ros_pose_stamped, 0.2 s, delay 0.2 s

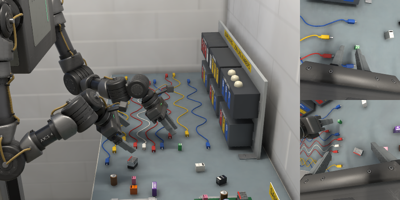R 413 -127 132, 56 37 -74, 21 -93 -31, 110. L 568 28 74, 59 -8 -80, -14 -99 0, 32. Base. Camera 523 -1361 813, -3 91 -41, 100 2 -2
right_pose: {position: {x: 0.4134, y: -0.1270, z: 0.1315}, orientation: {x: -0.931, y: -0.051, z: -0.312, w: 0.182}}
right_gripper: {position: 0.1100}
left_pose: {position: {x: 0.5675, y: 0.0279, z: 0.0737}, orientation: {x: 0.946, y: -0.069, z: 0.316, w: 0.021}}
left_gripper: {position: 0.0315}
base: {forward: 0.0000, left: 0.0000, turn_left: 0.000}

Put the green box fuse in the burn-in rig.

right_pose: {position: {x: 0.4131, y: -0.1275, z: 0.1319}, orientation: {x: -0.930, y: -0.053, z: -0.314, w: 0.183}}
left_pose: {position: {x: 0.5830, y: -0.0032, z: 0.0674}, orientation: {x: 0.949, y: -0.050, z: 0.310, w: 0.016}}
